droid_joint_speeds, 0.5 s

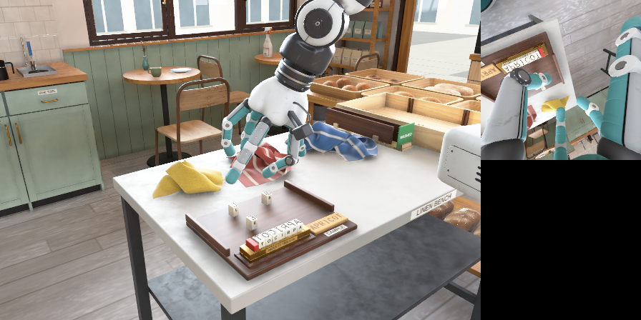R joints -52 16 127 2 11 17, 376 413 220, 26 35 -90, 78 47 41, 60, tips 0 -38 146, 113 -37 129, 22 30 146, -22 30 147, -113 -37 129. Torso joints 794. Base. Camera -239 643 489, 87 -30 -39, -33 -94 -2

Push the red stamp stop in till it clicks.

done
